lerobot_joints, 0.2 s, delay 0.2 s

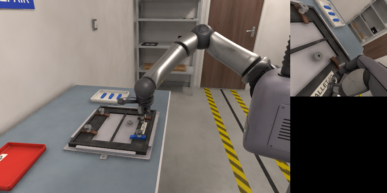R joints 121 16 48 100 92 83 -38, 496 -83 47, 0 0 -100, 38 -92 0, 4, tips 13 27 104, 13 49 106, 6 37 53, -9 35 48. Torso joints 706. Base. Camera 178 555 458, 40 -83 -40, -90 -44 0
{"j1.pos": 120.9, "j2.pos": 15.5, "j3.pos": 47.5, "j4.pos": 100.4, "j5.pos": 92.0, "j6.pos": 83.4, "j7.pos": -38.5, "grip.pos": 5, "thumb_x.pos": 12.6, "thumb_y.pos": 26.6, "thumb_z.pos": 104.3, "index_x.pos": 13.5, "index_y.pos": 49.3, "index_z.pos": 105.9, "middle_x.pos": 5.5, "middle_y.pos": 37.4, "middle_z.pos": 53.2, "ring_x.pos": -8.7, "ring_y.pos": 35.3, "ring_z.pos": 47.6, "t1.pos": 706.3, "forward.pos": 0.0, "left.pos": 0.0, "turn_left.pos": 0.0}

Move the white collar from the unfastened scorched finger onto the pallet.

{"j1.pos": 117.7, "j2.pos": 13.6, "j3.pos": 46.6, "j4.pos": 99.3, "j5.pos": 90.9, "j6.pos": 81.9, "j7.pos": -35.4, "grip.pos": 0, "thumb_x.pos": 13.6, "thumb_y.pos": 35.1, "thumb_z.pos": 102.0, "index_x.pos": 15.0, "index_y.pos": 39.4, "index_z.pos": 102.7, "middle_x.pos": 5.5, "middle_y.pos": 37.8, "middle_z.pos": 52.9, "ring_x.pos": -8.7, "ring_y.pos": 35.7, "ring_z.pos": 47.2, "t1.pos": 706.4, "forward.pos": 0.0, "left.pos": 0.0, "turn_left.pos": 0.0}
